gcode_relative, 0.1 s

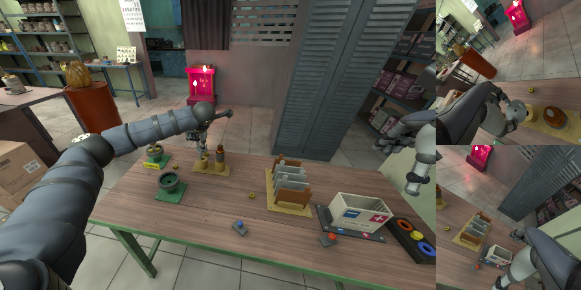R 451 -206 338, 0 0 -100, 100 0 0, 96, tips 15 -12 123, 21 106 124, 4 106 125, -13 107 122, -28 104 102. L 621 289 140, 0 0 -100, -69 -73 0, 21, tips 15 -22 124, 15 -72 125, 6 -44 64, -10 -41 57, -21 -41 52. Camera 134 30 541, 76 28 -59, 34 -94 0

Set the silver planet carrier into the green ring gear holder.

T2 G91 G1 X-13.7 Y5.7 Z7.4 A0.0 B0.0 C-3.6 S5.9
